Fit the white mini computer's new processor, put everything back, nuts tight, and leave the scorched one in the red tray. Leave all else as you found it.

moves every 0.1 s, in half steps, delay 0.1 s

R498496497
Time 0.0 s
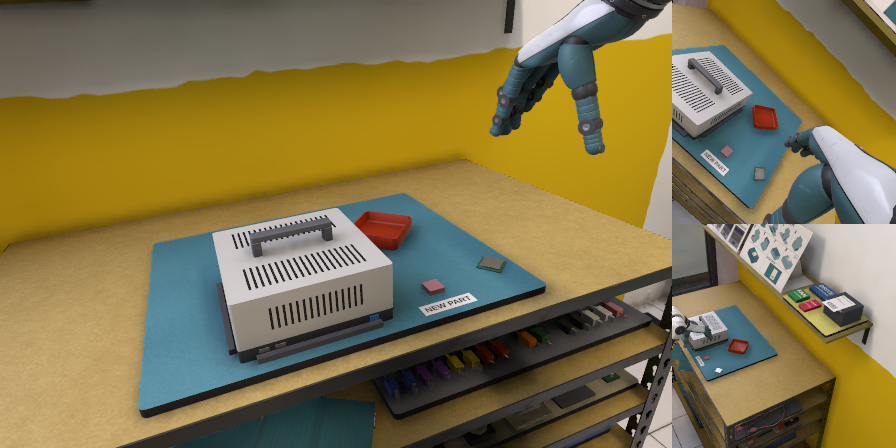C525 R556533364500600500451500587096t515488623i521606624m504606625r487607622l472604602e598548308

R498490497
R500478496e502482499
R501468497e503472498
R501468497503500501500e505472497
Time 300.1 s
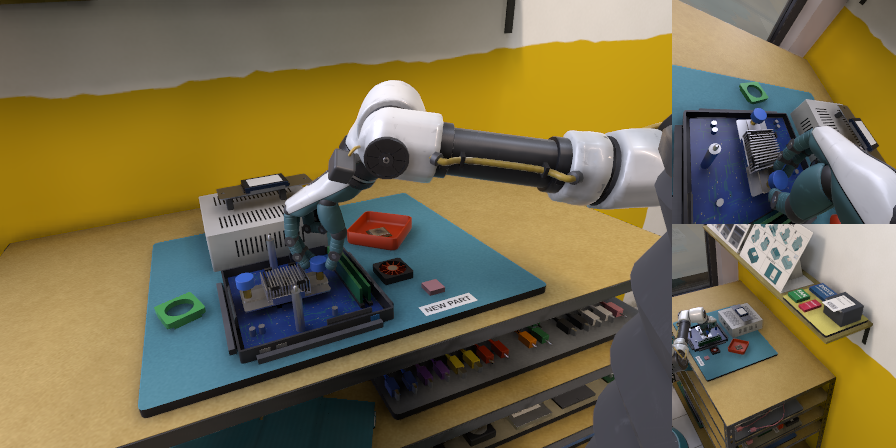C525 R488575375499600500409499542019t515527624i523561625m506560626r490540565l479539560e586535338

Rt504535485i497484494m499485492
R499500498499522498500t504535485i497483494m499483492r500500497l501501497
R499500498499562498500i497483493
R500502500499594498500r500500497l500500498
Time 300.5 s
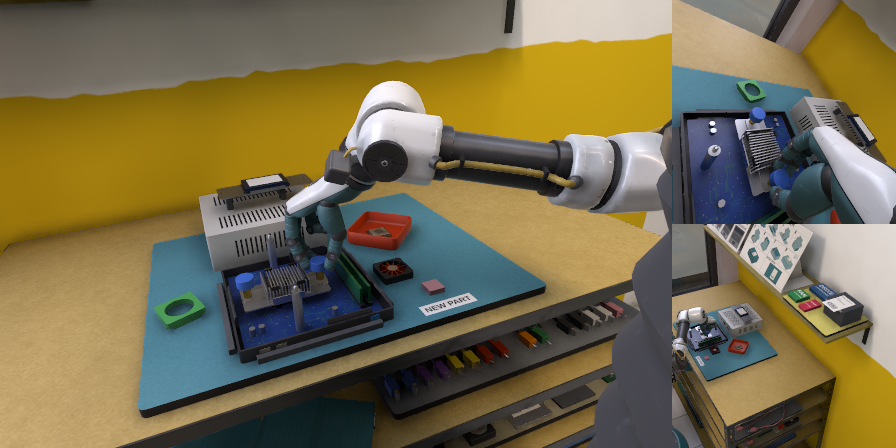C525 R488575374500600500413500550015t513530624i524560625m505560625r491540562l479540556e585536336

R500502500502606499500t507535485r499500497l500500498
R502500499502602499500
R503500501502590499500t514534486i496486495m500482491r500501497l500501498
R503500501499580498500t516533485m500481490l500501498
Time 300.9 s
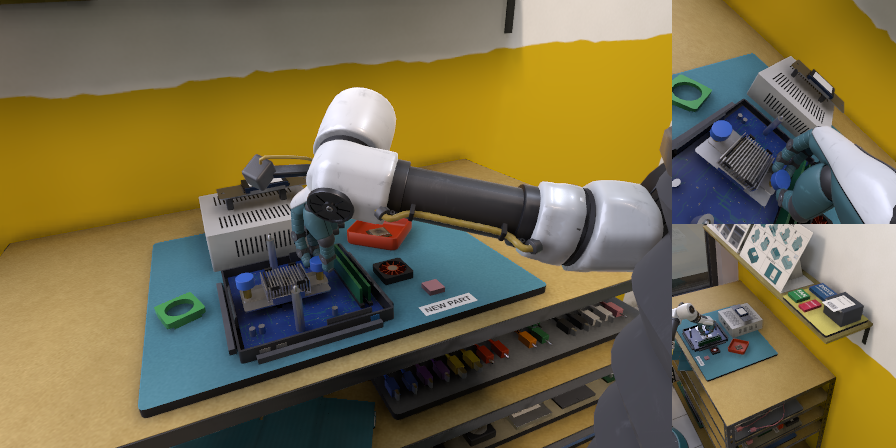C525 R488576374499600500463500593013t505531623i525557624m505561625r490540559l479540553e572542320

R504500500499574498500t518534485
R504500500501558497500
R504500500501534497500t519534485i496486494r499501499l500501499
hold
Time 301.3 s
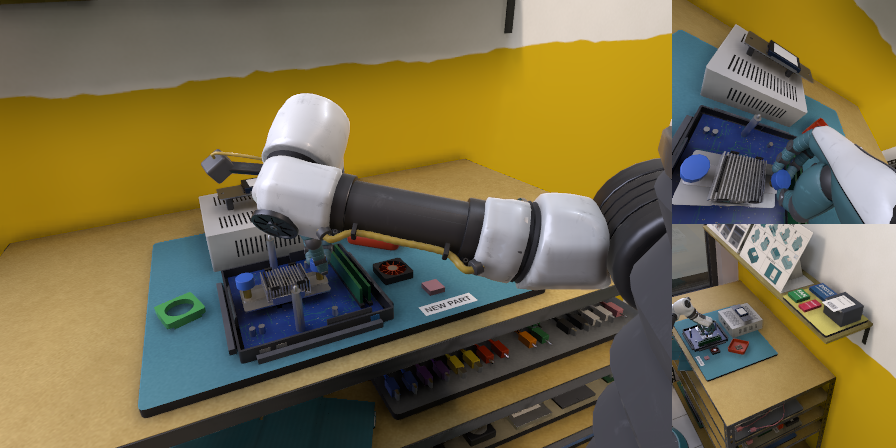C525 R488576374500600500506500600012t505531623i524557625m502560625r490541557l478541552e559541315

Rt521534485r499502499
hold
Rt516526491i497489495m502485493r500501500
Rt506509498i499496498m501495498r500499500
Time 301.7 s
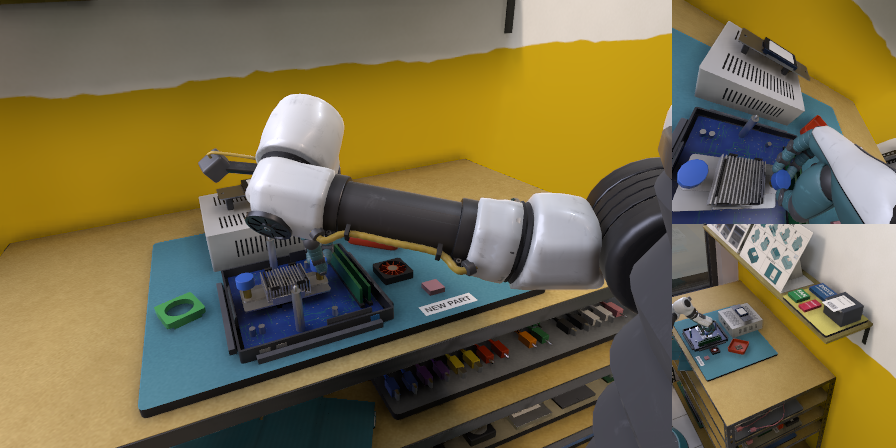C525 R488576374500600500508500600013t506531623i524557625m502560625r490543556l478542551e558541315

Rt499499500i500501500m500501500
Rt500497500i500503500m499503500
Rt501496500i500505501m499505500
R503498498500500500500t506485500i500518500m500517500r500499502l500498504
Rt508480501i501525500m502520500r500499506l500499503
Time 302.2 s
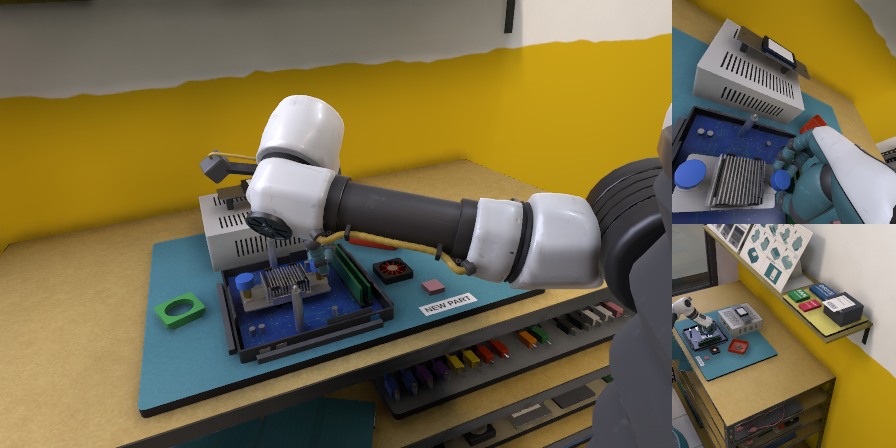C525 R488576375500600500509500600020t505528623i525561625m502563625r490542556l478542551e558541315

Rt507486501i499519500m503515500l501498506
Rt504494501i499508500m503507500l501499504
Rt502499500m502502500r500500502l500500503
Rr500500502l500500502
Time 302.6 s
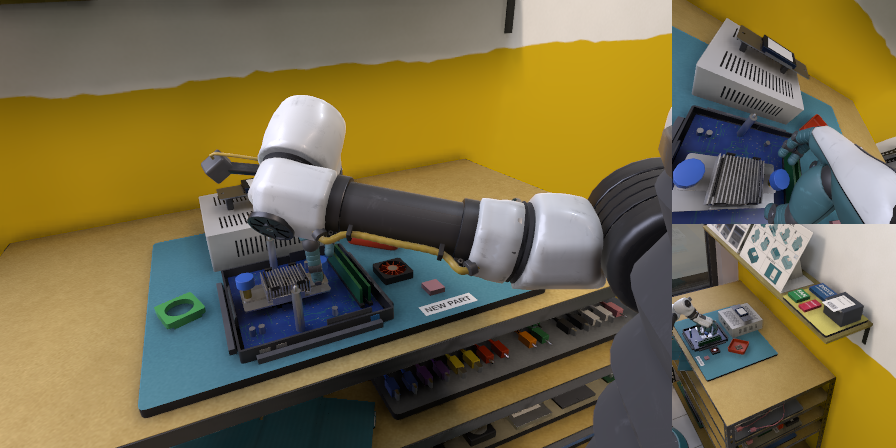C525 R489576375500600500508500600058t513510624i524584625m505583625r490541562l479539557e558541315

Rt501500500m501500500r500500502
R501494497r500500502
R509480500500496500500r500500502l501500501
R522468506500490500500
R547470515500480500500
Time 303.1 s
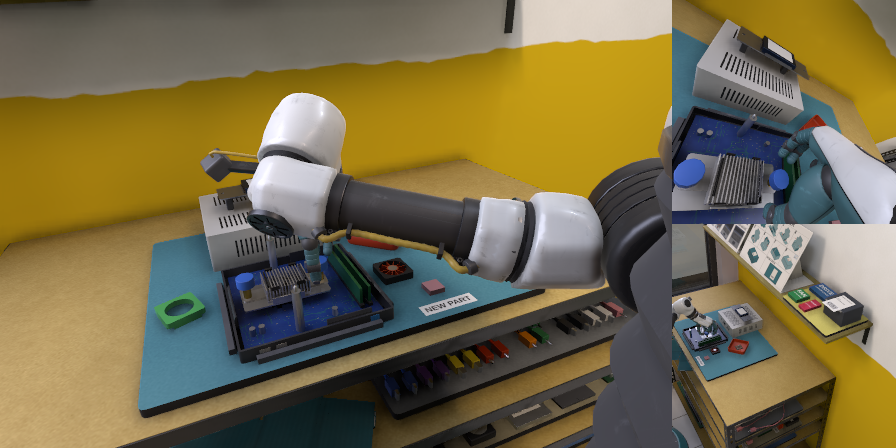C525 R489575375500600500508500600059t514510624i524584625m506583625r490541565l478539559e559541315

R568482523500470500500
R582498527500464500500
R583508529500462500500
R584526526500462500500
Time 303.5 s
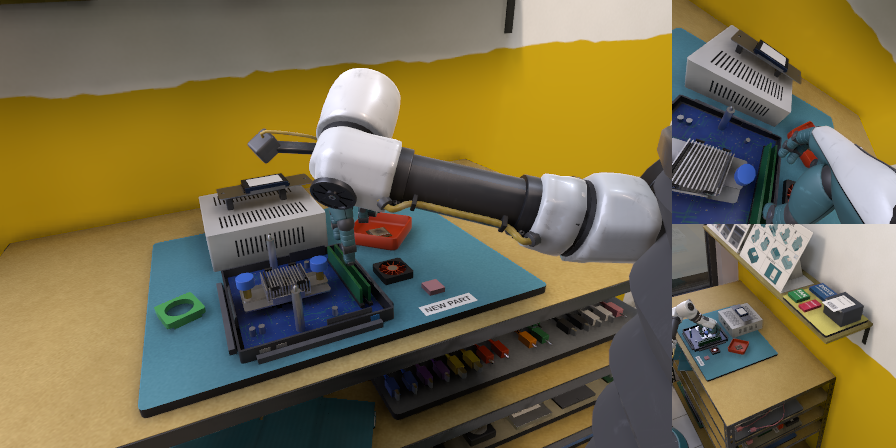C525 R501572379500600500489500599059t514510624i524584625m506583625r490541565l479539559e576541323

R576534524500464500500
R549528514500478500500
R519510505
hold
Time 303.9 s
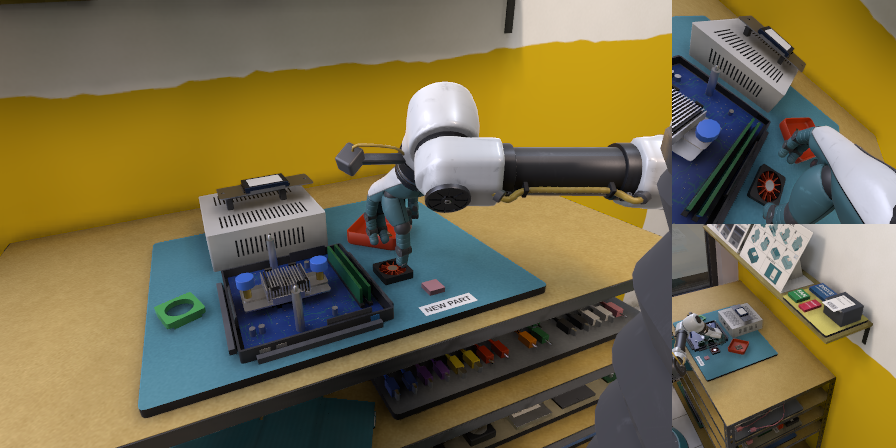C525 R516577384500600500467500594059t514510624i524584625m506583625r490541565l479539559e601532337

hold
hold
hold
R499510498500498500500
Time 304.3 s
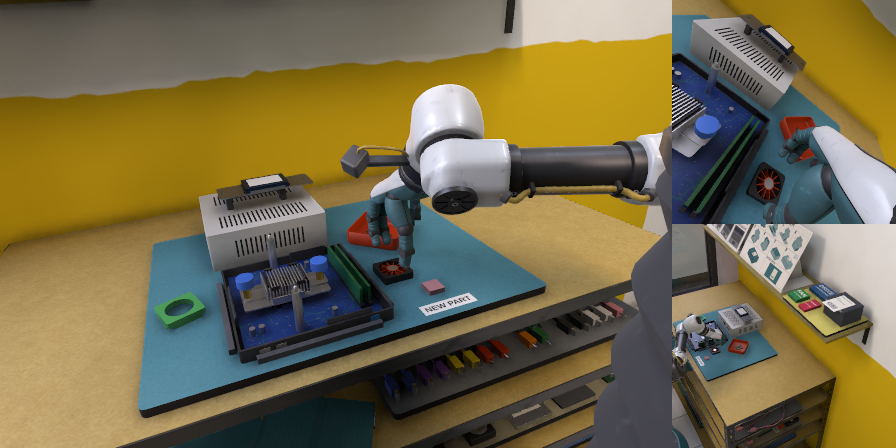C525 R516578384500600500467500594059t514510624i524584625m506583625r490541565l479539559e601531337

R499522498
R498528497
R498526497
R498524497
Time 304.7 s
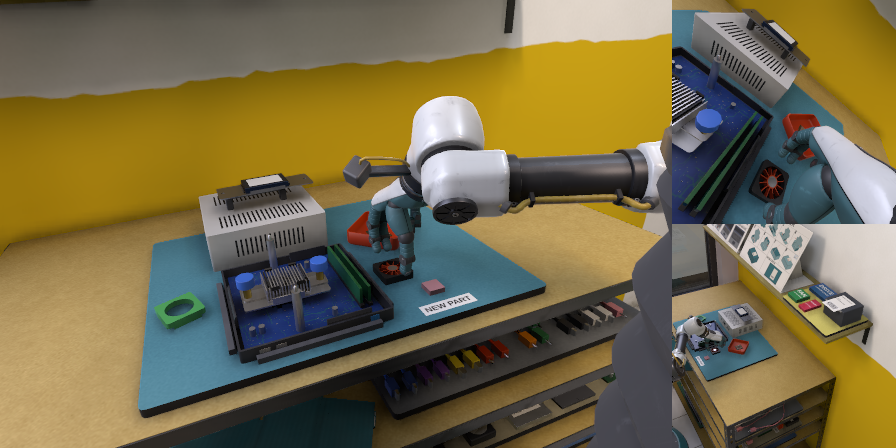C525 R516581384500600500466500594059t514510624i524584625m506583625r490541565l479539559e601532335

R499518498
R497510499
hold
hold
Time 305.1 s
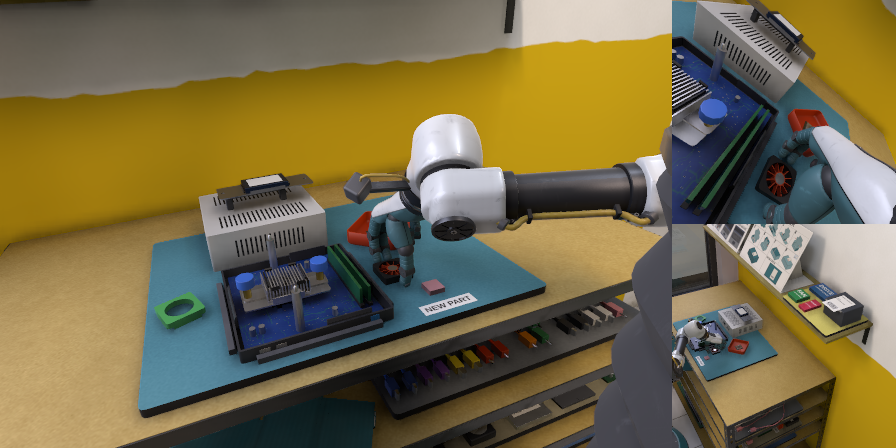C525 R516585384500600500466500594058t514510624i524584625m506583625r490541565l479539559e600533333

R499498498
hold
Rt501505500i500494500m500495500
hold
Rt500505500
Rt500504500i500495500m500495500
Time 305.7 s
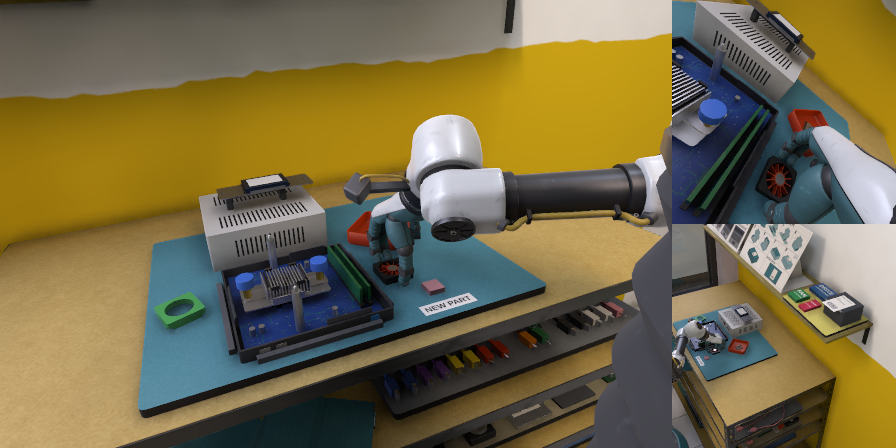C525 R516585384500600500466500594051t515513624i524579625m506580625r490541565l479539559e600533333

Rt500504500i500495500
Rt500504500i500495500m500495500
Rt500499500i499501500m500495500
Rt500502500i499499500m500499500
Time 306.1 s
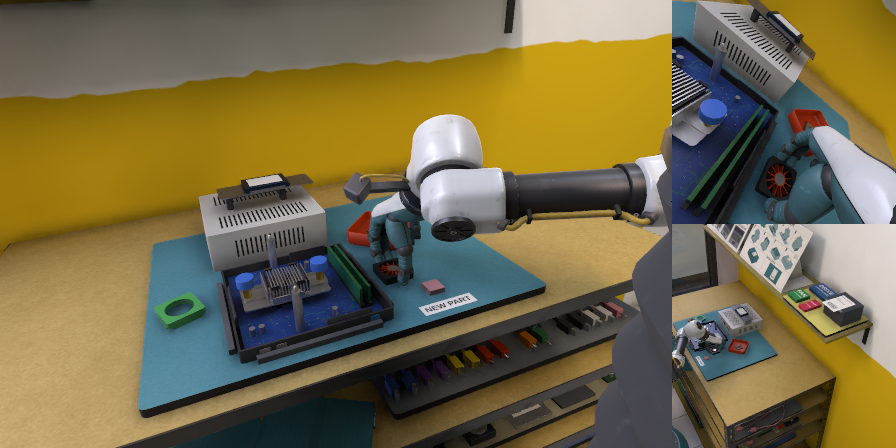C525 R516585384500600500466500594046t515515624i524575625m506576625r490541565l479539559e600533333

Rt500508499i499497499m500498499r500500499l500500499
Rt501514498i500494499m500496498r500500497l500500497
Rt501514498i500494499m500495499
Rt501514498i500493499m500494499r500500497l501501497
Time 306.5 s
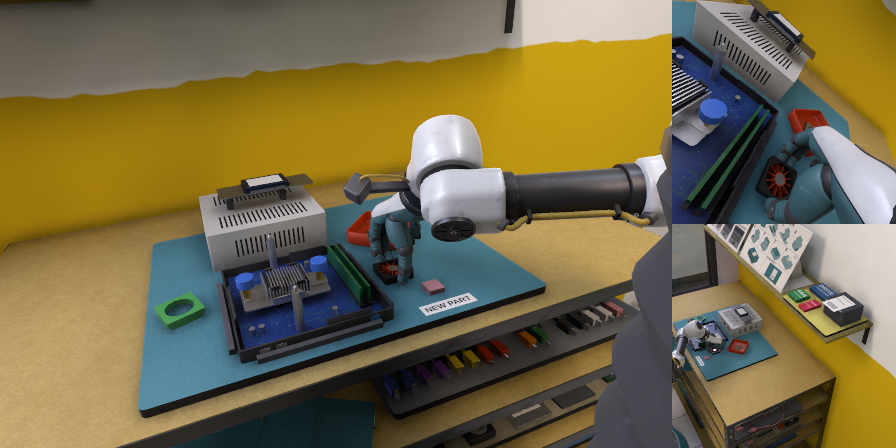C525 R516585384500600500466500594044t515516624i524575625m506575625r490541563l479539557e600533333

Rr500500497
Rl501501498
Rr500501497l500500498
hold
Ri499493499r500501497l500500498
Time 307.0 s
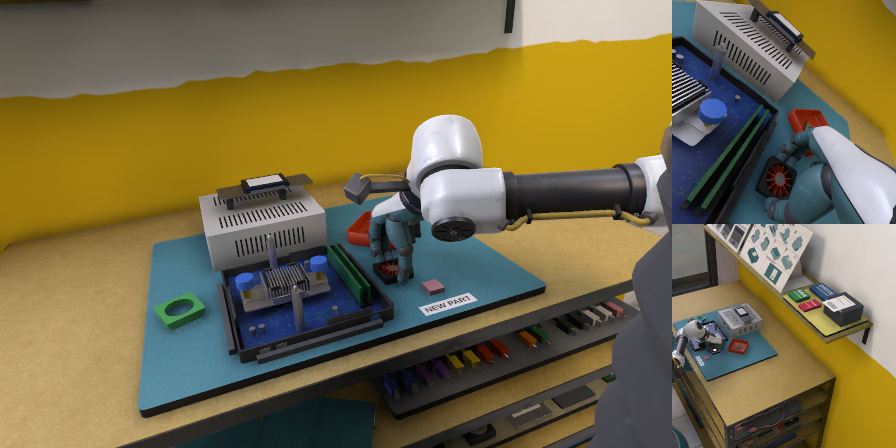C525 R516585384500600500466500594043t515516624i524574625m506575625r490541560l479540554e600533333

R496498497
hold
Rr500501498l500501499
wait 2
R497494499
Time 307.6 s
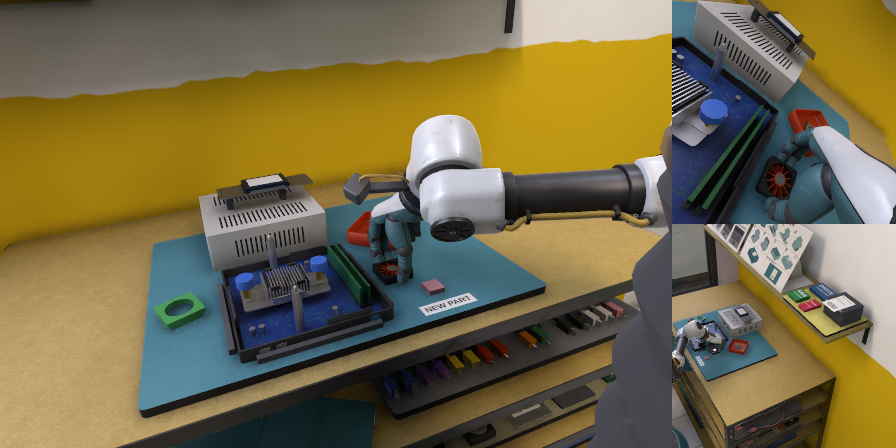C525 R516585384500600500466500594043t515516624i524574625m506575625r490542556l478541551e600534333

R496484497
R483460494
R468436488
R445426480
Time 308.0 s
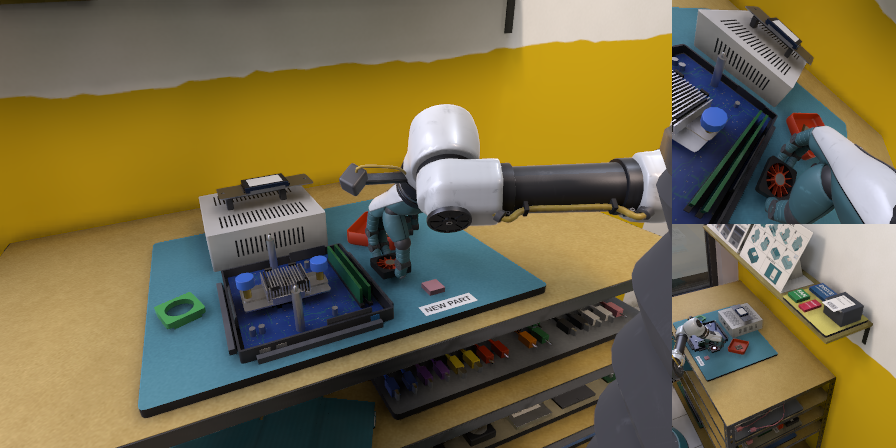C525 R514581383500600500466500594043t515516624i524574625m506575625r490542556l478541551e600533333

R430434473
R411454468502502499500
R400474465
R393486461
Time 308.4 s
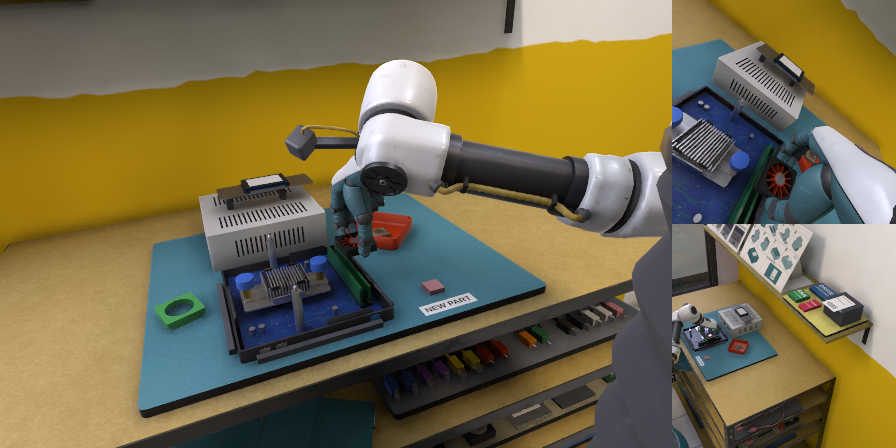C525 R499570378500600500467500594043t515516624i524574625m506575625r490543556l478541551e584539328

R396490462
R410502466500502500500
R427514472
R458520482
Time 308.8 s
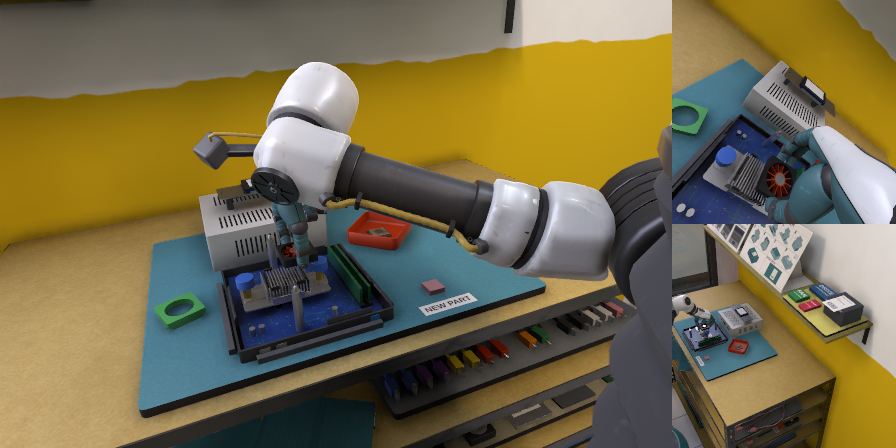C525 R480570371501600500468500595043t515516624i524574625m506575625r490543556l478541551e560541316

R484516493
R502510499t502514498l500501499
hold
hold
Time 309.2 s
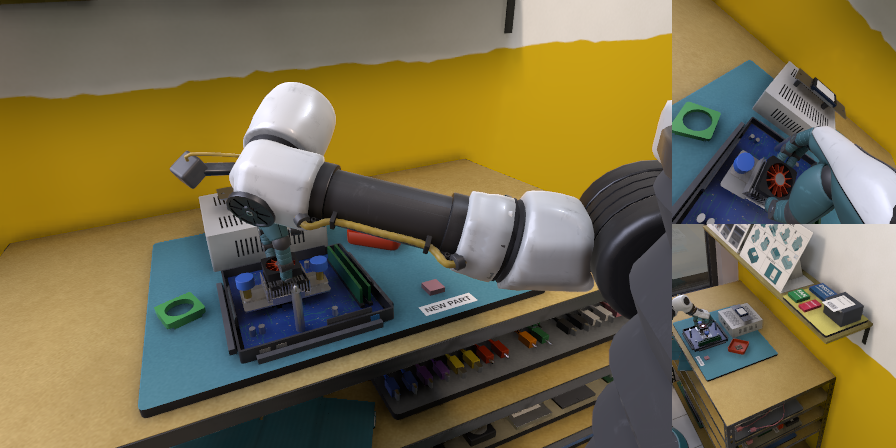C525 R476573370500600500468500595043t515516624i524574625m506575625r490543556l478542551e555540313

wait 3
R501496497
hold
R501494497
hold
R501496497
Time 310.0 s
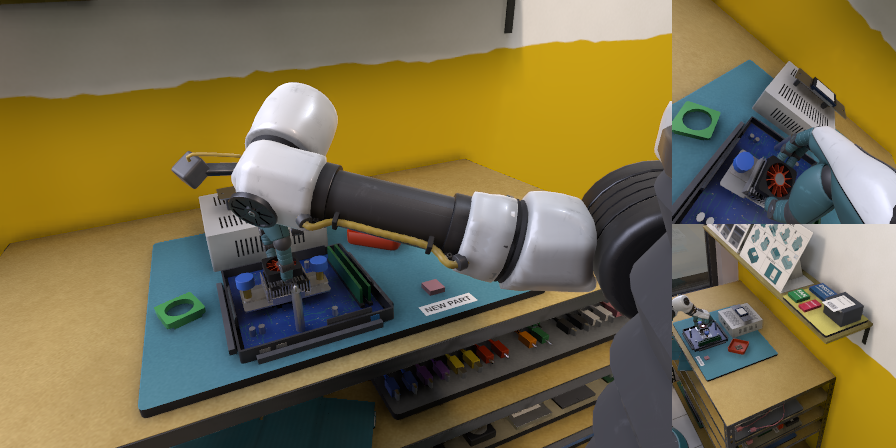C525 R476573370500600500468500595043t515516624i524574625m506575625r490543556l478542551e555541313

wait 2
R502498499500498500500
R502500499
R502504499
R501508497
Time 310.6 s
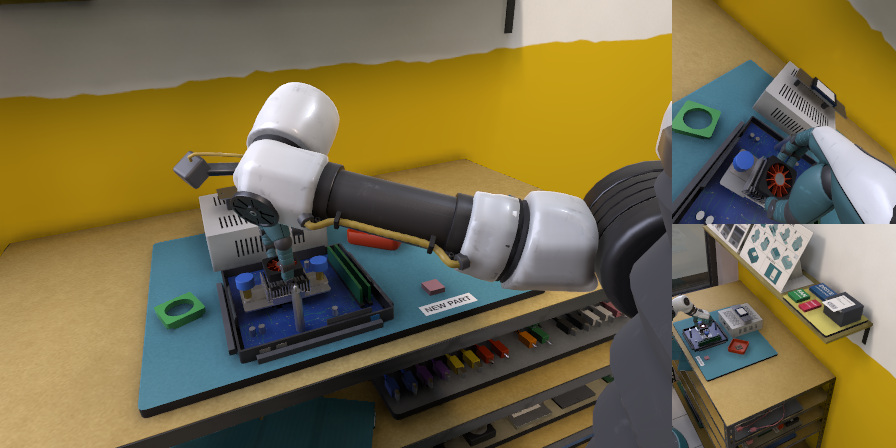C525 R477573370500600500467500594043t515516624i524574625m506575625r490543556l478542551e556541313

R501508497
R499508498
hold
hold
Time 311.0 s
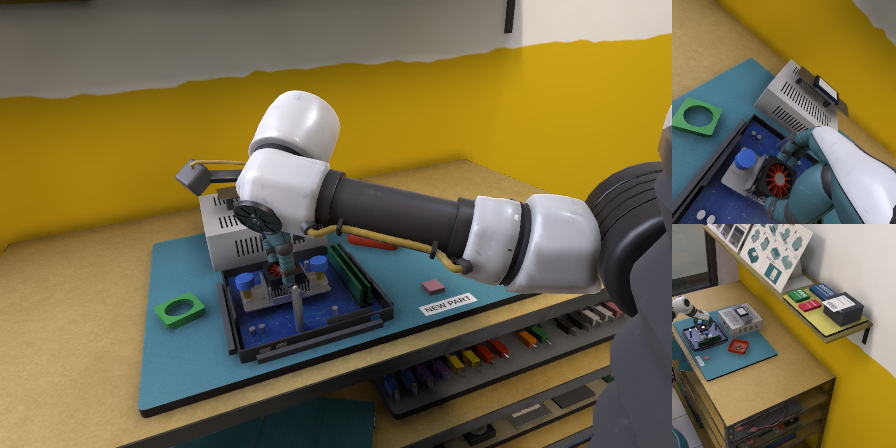C525 R477575370500600500467500594043t515516624i524574625m506575625r490543556l478542551e556541313

hold
Rt501507499i499497499m500497499
Rt500499500i500499500m500499500
Rt500498500i500502500m500502500
Rt500496500i500504500m500504500
Rt500494500i500508500m500508500r500499502l500499501
Rt500496500m500507500r500498506l501497503
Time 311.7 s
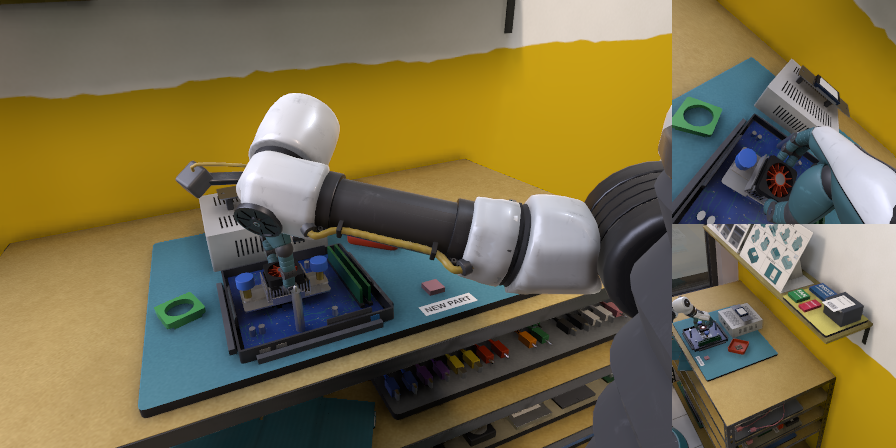C525 R477575370500600500467500594050t515513624i524578625m506578625r490543556l478542551e556541313

Rr500499505l501497504
Rr500499503l501499506
Rt500501500r500500502l500500504
Rr500500502l500500503
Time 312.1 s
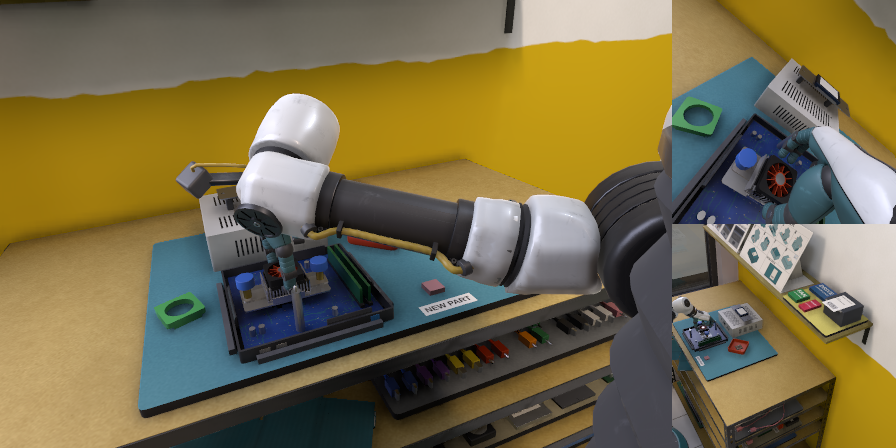C525 R477575370500600500467500594059t515509624i524583625m506584625r490541561l479539556e556541313

Rr500500502l500500502
Rr500500502
Rr500500502l501500501
R501494497t500497500i500503500m500503500r500500502
R498476497500498500500l500500501
R491458496500496500500r500500501
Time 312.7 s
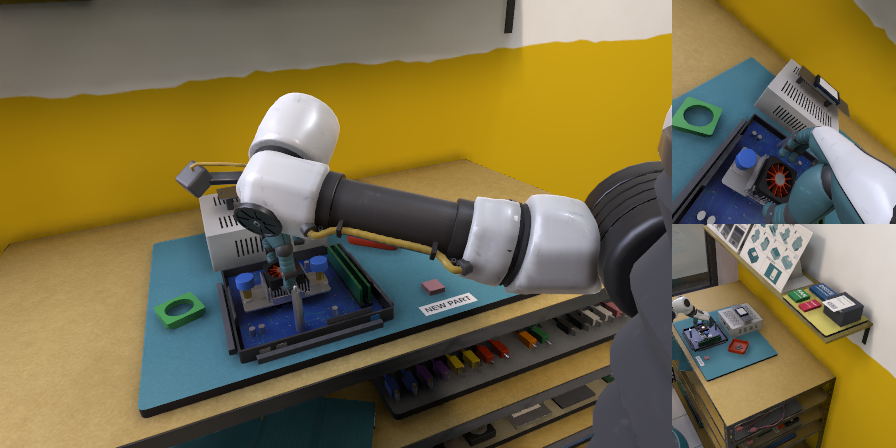C525 R477575370500600500467500594061t515509624i524585625m506585625r490541565l479539559e556541313

R459456493500488500500
R429470487500482500500
R406486484500476500500
R402498484500474500500
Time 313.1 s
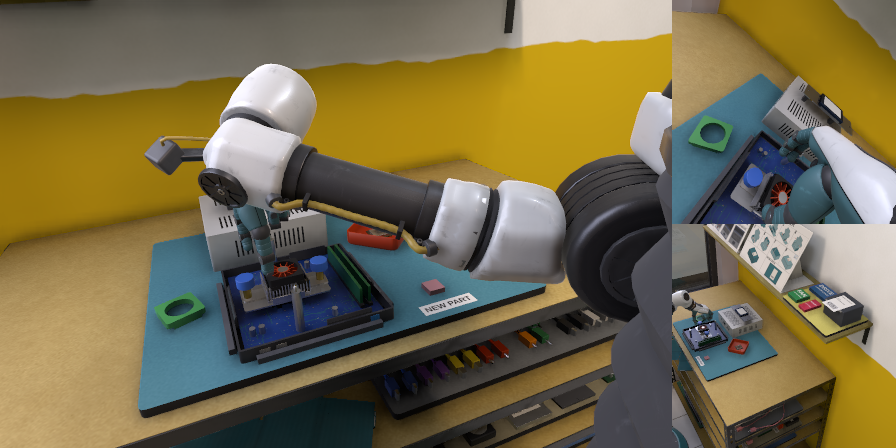C525 R467568369500600500459500591063t515508624i524586625m506586625r490541566l478539560e550539313

R405514487500474500500
R410528487501476502500
R413540487501476502500
R421542487501478502500
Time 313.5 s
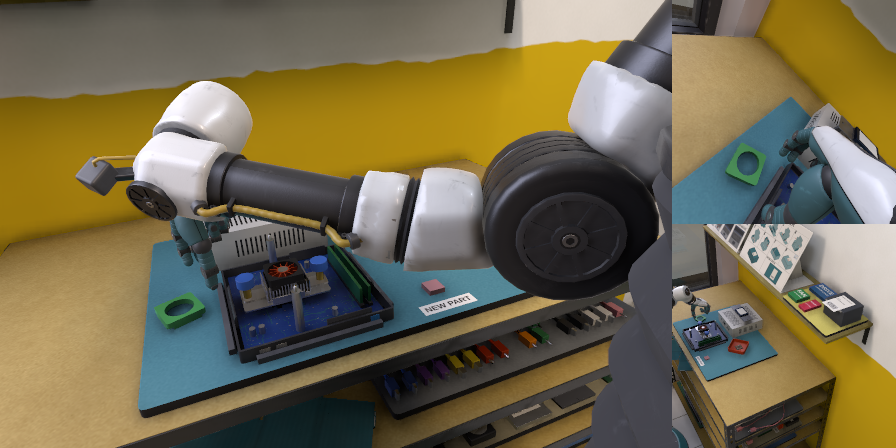C525 R448572367501600500443500582063t515508624i524586625m506586625r490541566l478539560e536533313

R448528490501486502500
R480510493
hold
hold
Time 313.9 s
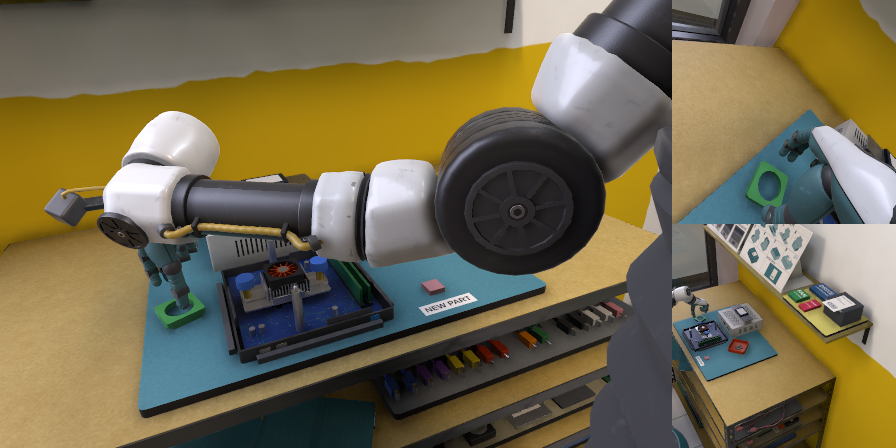C525 R439577365500600500437500577063t515508624i524586625m506586625r490541566l478539560e528529314

hold
hold
R502510499500498500500
R503522498500496500500
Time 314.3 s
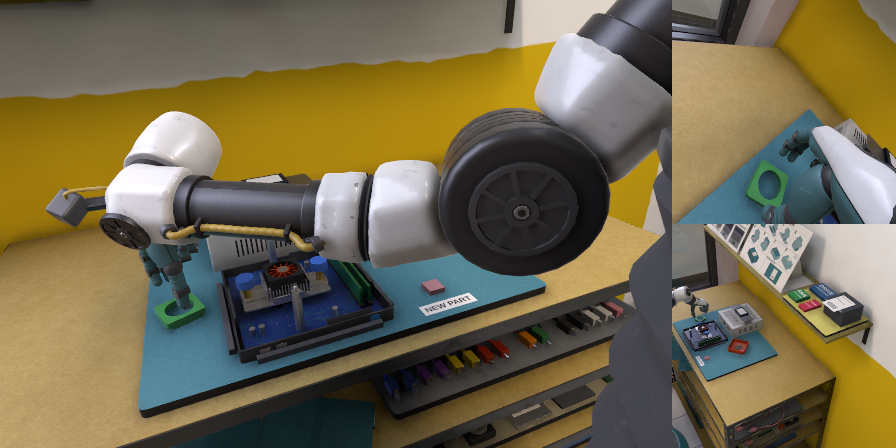C525 R439578365500600500437500578063t515508624i524586625m506586625r490541566l478539560e528529314

R504528500
R503526498
R502522499
R501516497
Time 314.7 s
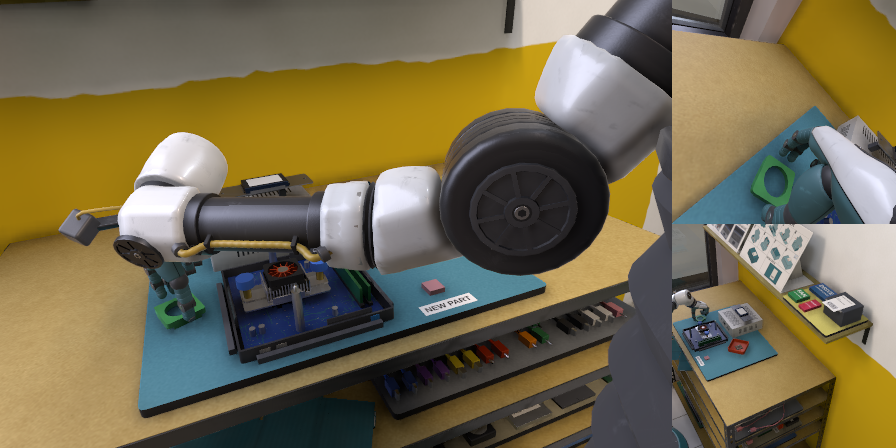C525 R439584366500600500435500576063t515508624i524586625m506586625r490541566l478539560e529529314

R501506497
hold
R501498497
hold
hold
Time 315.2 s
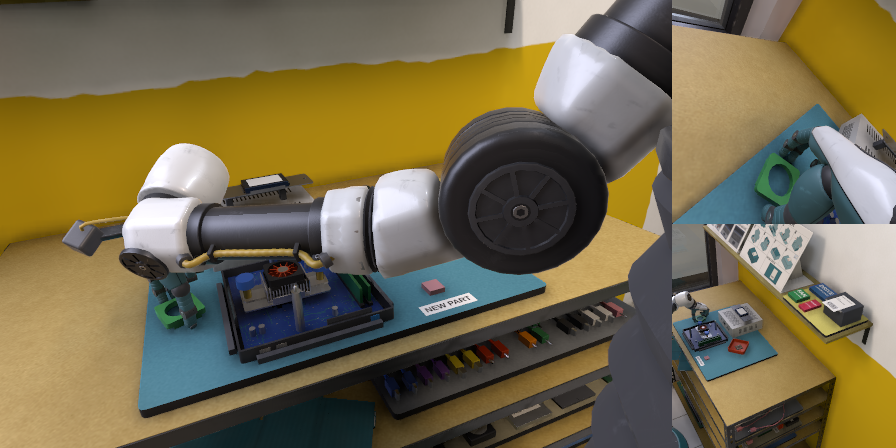C525 R439586366500600500436500576063t515508624i524586625m506586625r490541566l478539560e528529315

Rt500506500i500494500m500495500
hold
Rt500506500i500495500
Rt500505500i500495500m500495500
Rt500505500i500495500m500495500
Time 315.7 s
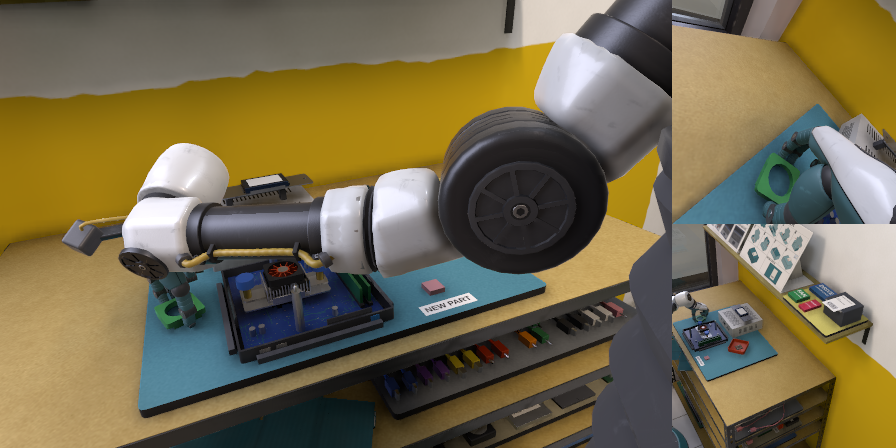C525 R439585365500600500436500576054t515511624i524580625m506582625r490541566l478539560e528529315

Ri500495500
Rt500500501i500501500m500499500
Rt500505500i500499500m500499500l501500499
Rt500511499i499496500m500497500r500500498l501500497
Rt501515498i499493499m500495499r500500497
Rl501500497
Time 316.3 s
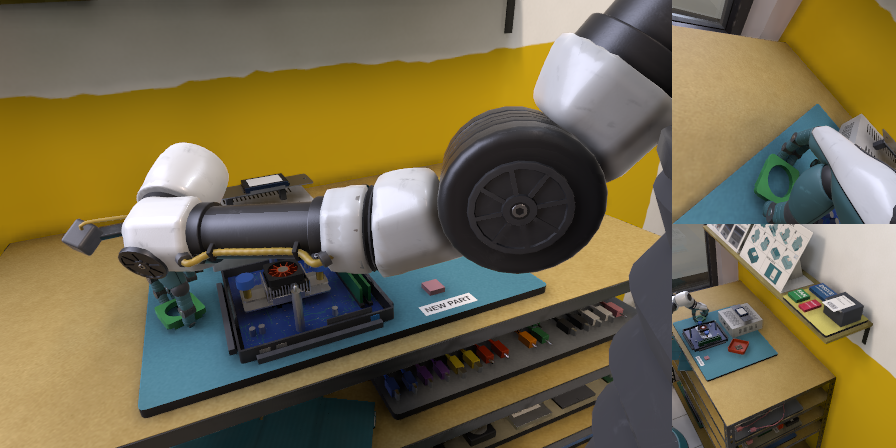C525 R439585365500600500436500576051t515512625i524578625m506578625r490541565l479539559e528529315

Rt501514498i500492499m500493498r500500497l500500498
Rl500500498
Rr500500497l500500498
hold
Rr499500497l500501498
